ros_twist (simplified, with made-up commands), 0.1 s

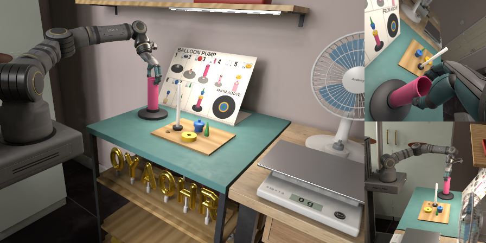R 551 -60 1035, 0 1 -100, -30 -95 -1, 39, tips 10 12 104, 18 63 105, 4 63 106. Base. Camera -267 -778 1300, 76 53 -38, 58 -81 5

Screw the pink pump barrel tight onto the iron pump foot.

twist: {linear: {x: -0.014, y: -0.002, z: 0.007}, angular: {x: -0.04, y: 0.03, z: -0.35}}
gripper: {position: 0.024}
thumb: {thumb_x: 0.016, thumb_y: -0.007, thumb_z: 0.007}
index: {index_x: 0.000, index_y: 0.000, index_z: 0.000}
middle: {middle_x: 0.000, middle_y: 0.000, middle_z: 0.000}
cmd_vel: {linear: {x: 0.000, y: 0.000}, angular: {z: 0.00}}
